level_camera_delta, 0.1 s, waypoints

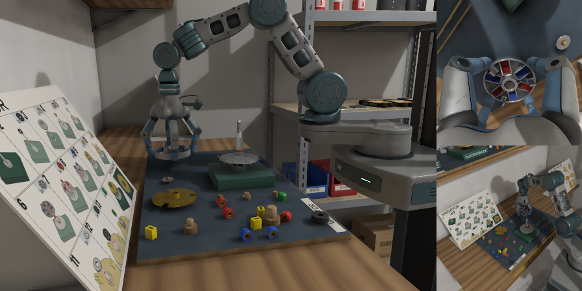R -138 229 904, 0 100 0, -97 0 -25, 97, tips 0 -58 157, 59 0 157, 0 58 157, -58 0 157. Base. Camera 1154, -1 24 97, 100 2 0

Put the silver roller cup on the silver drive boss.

R566424457500500500485t500521497i467500493m500467493r533500493 B501500500
